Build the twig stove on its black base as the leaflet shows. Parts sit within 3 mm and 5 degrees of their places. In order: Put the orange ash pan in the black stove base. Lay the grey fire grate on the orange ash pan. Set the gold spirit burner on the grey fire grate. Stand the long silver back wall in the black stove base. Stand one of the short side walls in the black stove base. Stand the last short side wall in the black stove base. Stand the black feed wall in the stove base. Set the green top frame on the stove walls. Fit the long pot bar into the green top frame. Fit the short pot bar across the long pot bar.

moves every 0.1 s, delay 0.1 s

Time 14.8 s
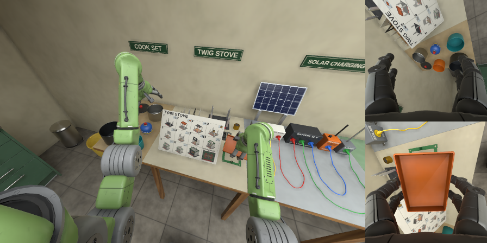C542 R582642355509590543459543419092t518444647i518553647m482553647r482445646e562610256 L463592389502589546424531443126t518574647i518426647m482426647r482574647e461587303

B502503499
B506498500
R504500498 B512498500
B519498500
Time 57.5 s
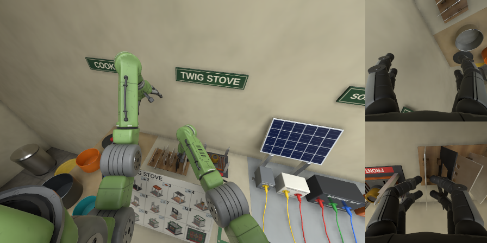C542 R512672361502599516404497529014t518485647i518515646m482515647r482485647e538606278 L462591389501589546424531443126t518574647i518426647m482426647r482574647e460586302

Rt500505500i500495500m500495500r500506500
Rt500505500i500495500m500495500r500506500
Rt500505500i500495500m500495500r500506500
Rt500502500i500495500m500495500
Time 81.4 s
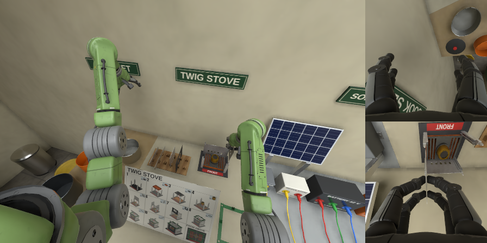C542 R576642357510591541403499526000t518495645i518506646m482507646r482495646e560614261 L435582400493588547437532430126t518574647i518426647m482426647r482574647e449575311

R501505498
R500505498
R500503499500500500500
R500502498499500500500
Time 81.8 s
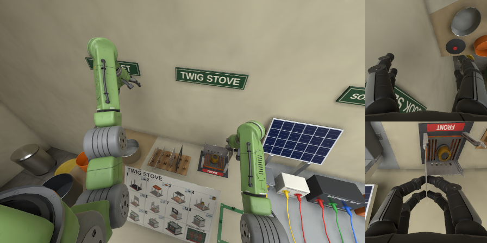C542 R576644357510591541403499526000t518495645i518506646m482507646r482495646e560615260 L435582400493588547437532430126t518574647i518426647m482426647r482574647e449575311

R500501498498500500500
R500500499498500501500
R501500500498500501500
R501501501497500501500
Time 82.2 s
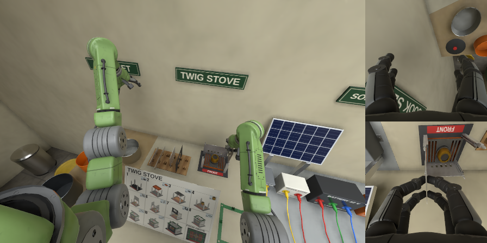C542 R576645358509592539403499526000t518495645i518506646m482507646r482495646e561615261 L435582400493588547437532430126t518574647i518426647m482426647r482574647e449575311

R501502502496500501500
R502502502495500501500t500524485i500464474r500535475
R502502502495500501500
R501503502496500501500
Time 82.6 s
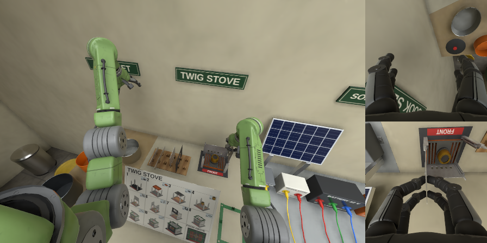C542 R576646359508594533403499526000t518495646i518506646m482507646r482495646e561613264 L435582400493588547437532430126t518574647i518426647m482426647r482574647e449575311

R501503502
R501504500499500501500
R501504499
R501505499
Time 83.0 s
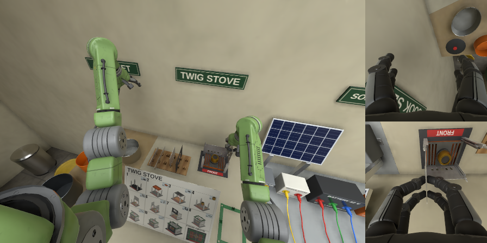C542 R577648360507595530403498526000t518495646i518506646m482507646r482495646e562612267 L435582400493588547437532430126t518574647i518426647m482426647r482574647e449575311

R501504499
hold
hold
R500499499
hold
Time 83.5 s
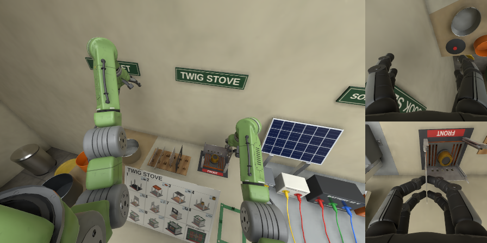C542 R577650360507595530403498526000t518495646i518506646m482507646r482495646e562612267 L435582400493588547437532430126t518574647i518426647m482426647r482574647e449575311

R500502499
R500511499
R500520498
R500524498
R501524499
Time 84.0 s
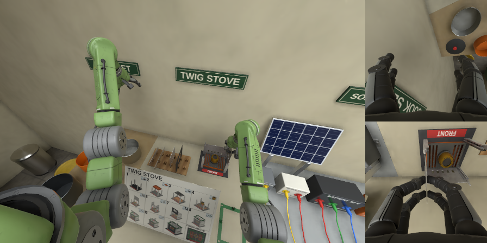C542 R577656360507595530403498526000t518495646i518506646m482507646r482495646e562615266 L435582400493588547437532430126t518574647i518426647m482426647r482574647e449575311

R500525499
R500525498
R500523498
R500519498
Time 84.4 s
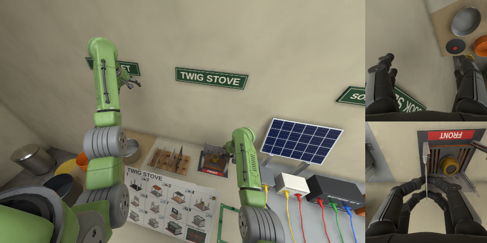C542 R577665360507595530403498526000t518495646i518506646m482507646r482495646e561618265 L435582400493588547437532430126t518574647i518426647m482426647r482574647e449575311

R500514499
R500509499
hold
hold
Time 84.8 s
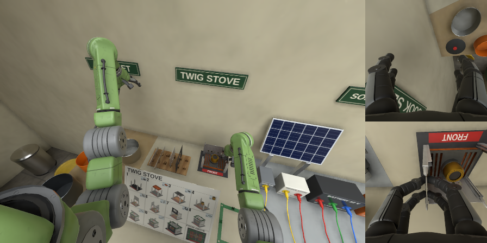C542 R577672360507595530403498526000t518495646i518506646m482507646r482495646e561620265 L435582400493588547437532430126t518574647i518426647m482426647r482574647e449575311

R500500498t500521488i500468479m500469480r500531480
Rt500509496i500485493m500486493r500514493
Rt500499500i500500501m500500501r500500501
Rt500499500i500501500m500501500r500499500
Rt500499500i500502500m500501500r500499500
Rt500499499i500502499m500502499r500499499
R500500499t500496499i500504499m500504499r500496499
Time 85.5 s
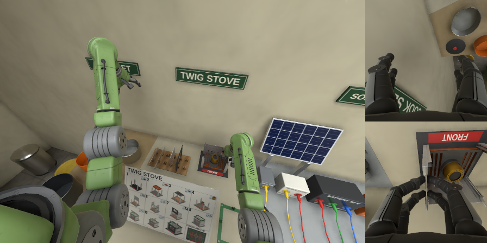C542 R577672360507595530403498526000t518492646i518509647m482509646r482493647e562621265 L435582400493588547437532430126t518574647i518426647m482426647r482574647e449575311

Rt500491500i500507500m500508500r500490499
Rm500506501r500491500
Rt500496501r500494501
hold
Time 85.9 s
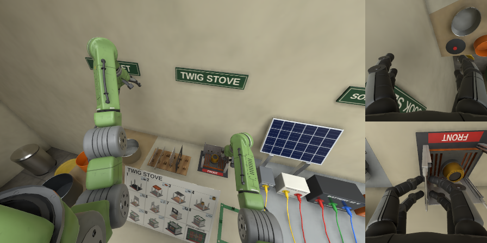C542 R577672360507595530403498526013t518485646i518514646m482515646r482486646e561621264 L435582400493588547437532430126t518574647i518426647m482426647r482574647e449575311

hold
hold
R501486499
R500472499
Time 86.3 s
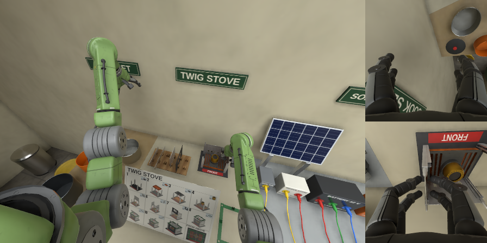C542 R577672360507595530403498526015t518485647i518516646m482516647r482483647e561620265 L435582400493588547437532430126t518574647i518426647m482426647r482574647e449575311

R495461499501500500500t500499500
R488457498502500501500
R476459499504500502500
R464465500506499503500
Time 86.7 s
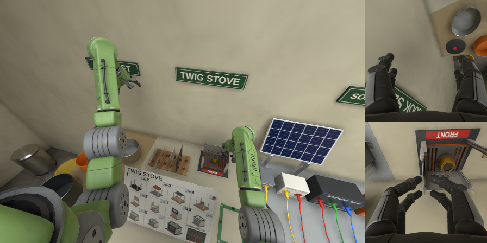C542 R574658360506594532404498526016t518484647i518516646m482516647r482483647e561616265 L435582400493588547437532430126t518574647i518426647m482426647r482574647e449575311

R455472501507499504500
R451478501507500505500
R450483501506500506500
R449486501505499507500
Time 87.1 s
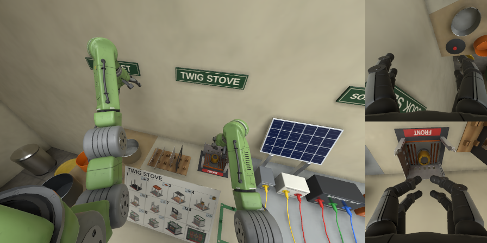C542 R554645361501591542404489525016t518484647i518516646m482516647r482483647e555614262 L435582400493588547437532430126t518574647i518426647m482426647r482574647e449575311

R448490502503499507500
R447494502501499507500
R447497503499499506500
R447500503497500505500
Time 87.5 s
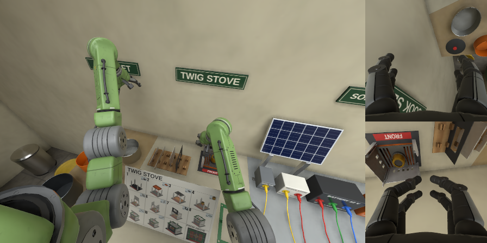C542 R535642363493589545405481524016t518484647i518516646m482516647r482483647e550613263 L435582400493588547437532430126t518574647i518426647m482426647r482574647e449575311

R448505504494500503500
R448509504492500500500
R449514505489500497500
R450519505487500494500
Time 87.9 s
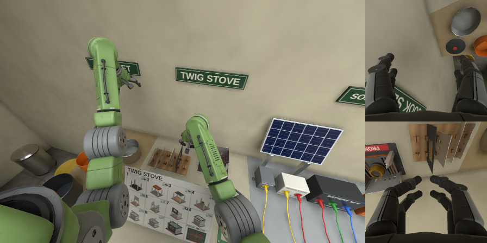C542 R512644365490592538406480526016t518484647i518516646m482516647r482483647e542608271 L435582400493588547437532430126t518574647i518426647m482426647r482574647e449576311

R455524504487500492500
R462528503488500491500
R476527501491500493500
R488523500495500496500
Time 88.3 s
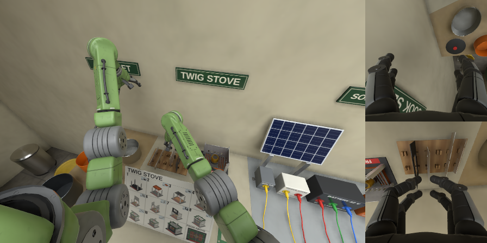C542 R494654367501598520404495529016t518484647i518516646m482516647r482483647e528597285 L435583400493588547437532430126t518574647i518426647m482426647r482574647e449576311

R498514498
hold
R502499498
hold
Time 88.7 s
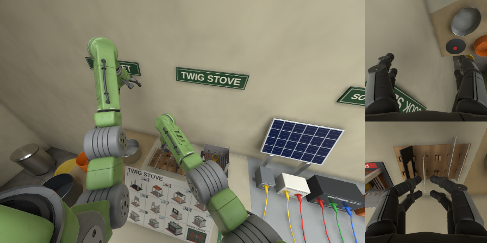C542 R490661367505599515404500529016t518484647i518516646m482516647r482483647e524595289 L436582400493588547437532430126t518574647i518426647m482426647r482574647e450575311

hold
hold
hold
hold
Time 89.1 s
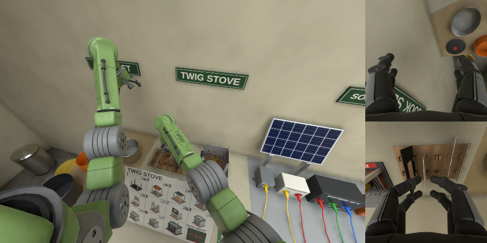C542 R490661367504599515404500529016t518484647i518516646m482516647r482483647e524594289 L435583400493588547437532430126t518574647i518426647m482426647r482574647e449575311

R502499498
hold
hold
hold
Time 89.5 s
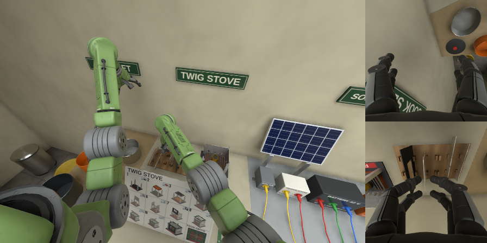C542 R490661367504599515404500529016t518484647i518516646m482516647r482483647e524595289 L435582400493588547437532430126t518574647i518426647m482426647r482574647e449575311

R503506498500500501500
R504514497501500502500
R505519497501500502500
R503518497500500502500
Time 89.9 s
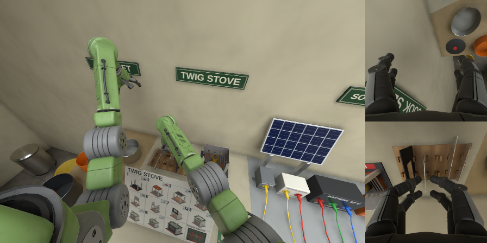C542 R491665367503599516404498529016t518484647i518516646m482516647r482483647e525598288 L435582400493588547437532430126t518574647i518426647m482426647r482574647e450575311

R502517498
R501515498
R501508499
hold
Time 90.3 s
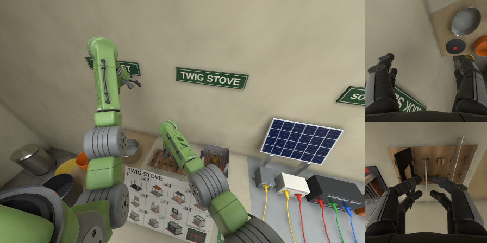C542 R491671367502599515404497529016t518484647i518516646m482516647r482483647e525600288 L435582400493588547437532430126t518574647i518426647m482426647r482574647e449575311

R501499498
hold
R501499498t500503500i500498500m500497500r500504500
Rt500505500i500495500m500495500r500506500
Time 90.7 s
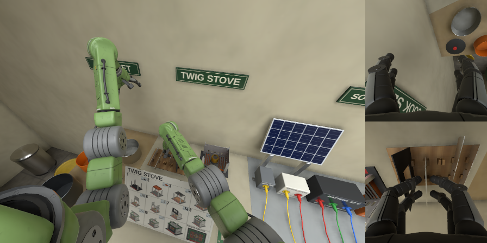C542 R491672367502599515404497529016t518484647i518516646m482516647r482483647e526600288 L435582400493588547437532430126t518574647i518426647m482426647r482574647e450575311

Rm500495500
Rt500505500i500495500m500495500r500506500
Rt500505500i500495500m500495500r500506500
Rt500505500i500495500m500495500r500506500
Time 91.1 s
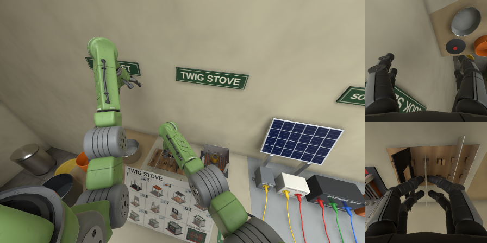C542 R491672367502599515404497529007t518489647i518511647m482511647r482489647e525600288 L435582400493588547437532430126t518574647i518426647m482426647r482574647e449575311

Rt500505500i500495500m500494500r500505499
Rt500501500i500499500m500498499r500503499
Rt500510494i500485492m500484491r500517491
Rt500519488i500471482m500471481r500530481
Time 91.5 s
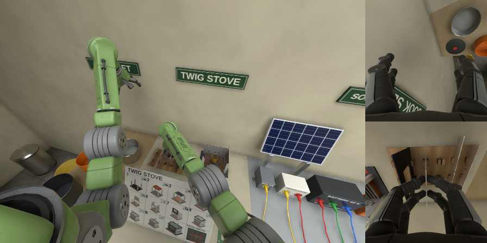C542 R491672367502599515404497529000t518493647i518508647m482508647r482493647e525600288 L435582400493588547437532430126t518574647i518426647m482426647r482574647e449575311

Rt500526483i500463474m500463473r500538472
Ri500465475m500464474r500537473
Rt500524485m500464475
Rr500536474
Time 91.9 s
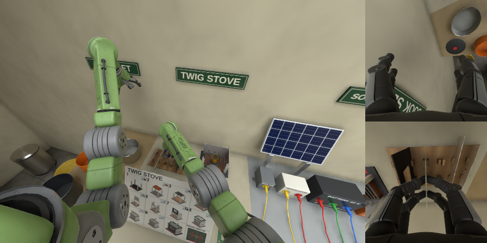C542 R491672367502599515404497529000t518495645i518506646m482506646r482495646e525600288 L435582400493588547437532430126t518574647i518426647m482426647r482574647e449575311

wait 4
R502498498
hold
hold
hold
R501489498
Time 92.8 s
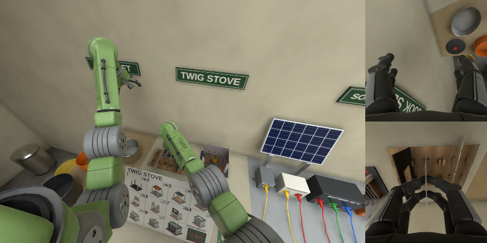C542 R491672367502599515404497529000t518495645i518506645m482506646r482495646e526600288 L435582400493588547437532430126t518574647i518426647m482426647r482574647e449575311

R501480498
R501474499501500500500
R503473498502500501500
R506464499505499504500
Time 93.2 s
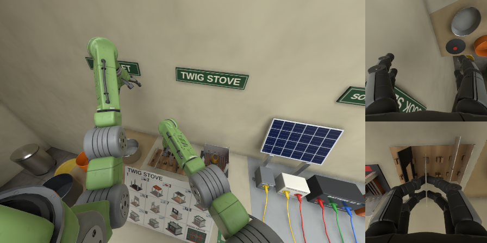C542 R492664367501599516404497529000t518495645i518506645m482506646r482495646e526598287 L435582400493588547437532430126t518574647i518426647m482426647r482574647e449575311

R511457499509498506500
R518452500513499508500
R525452500514500508500
R533454501513502507500
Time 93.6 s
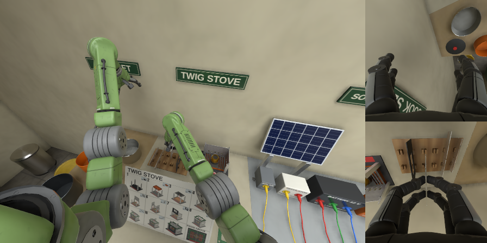C542 R495649367494596528404486526000t518495645i518506645m482506646r482495646e532600280 L435582400493588547437532430126t518574647i518426647m482426647r482574647e450575310

R538459501510503505500
R543467500506503502500
R547474500503503498500
R551484499498502494500
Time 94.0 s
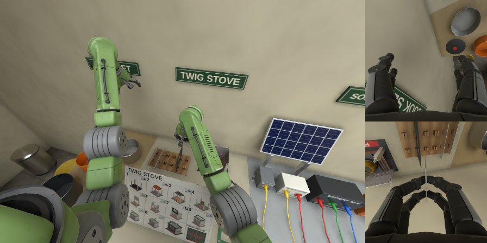C542 R512631369488590543407475526000t518495645i518506645m482506646r482495646e543602272 L435582400493588547437532430126t518574647i518426647m482426647r482574647e449575311

R553495498494500491500
R551508497490499489500
R545517497489498488500
R531522497491497491500
